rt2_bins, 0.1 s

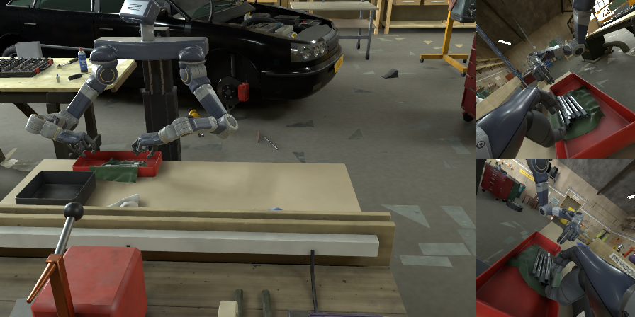R 422 -214 917, -11 39 -92, 0 92 39, 33, tips 15 23 124, 24 71 125, 6 71 126, -10 41 66, -21 39 59. L 426 28 915, -13 -39 -91, 1 92 -39, 33, tips 15 -23 124, 24 -71 125, 6 -71 125, -10 -40 66, -22 -39 59. Base. Camera 2220 527 1744, -90 -5 -43, -5 100 -1

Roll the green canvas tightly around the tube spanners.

0 120 132 128 123 125 128 167 128 128 128 128 128 128 128 128 128 128 128 128 128 128 128 121 127 127 131 124 130 166 128 128 128 128 128 128 128 128 128 128 128 128 128 128 128 128 128 128
